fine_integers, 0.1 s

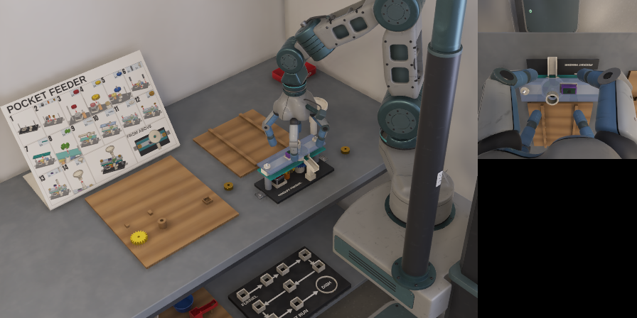R 437 43 116, 0 0 -100, 71 70 0, 101, tips 0 -60 157, 60 0 157, 0 60 157, -60 0 158. Base. Camera -590 934 1148, 65 -44 -62, -61 -79 -8
43692,4305,11590,-12145,-28971,2,10119,0,-6010,15736,6037,0,15736,0,6008,15735,-6006,0,15755,0,0,0

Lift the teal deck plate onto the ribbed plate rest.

43693,4306,9483,-12145,-28971,2,10156,0,-6030,15737,6077,0,15736,0,6010,15709,-6008,0,15729,2,-1,-1
